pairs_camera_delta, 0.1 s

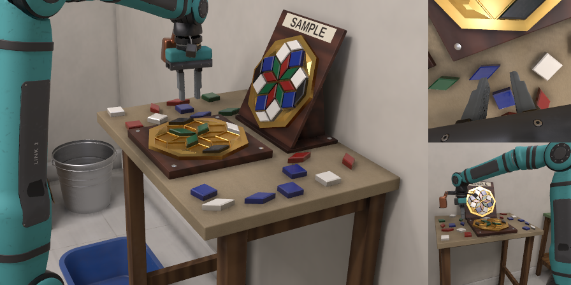R -63 -124 1566, 1 94 34, -94 12 -32, 31. Camera 579, 1 -92 -40

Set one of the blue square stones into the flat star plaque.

position x=-15 y=-11 z=+55 rotation rx=+3.0 ry=-7.0 rz=-1.7
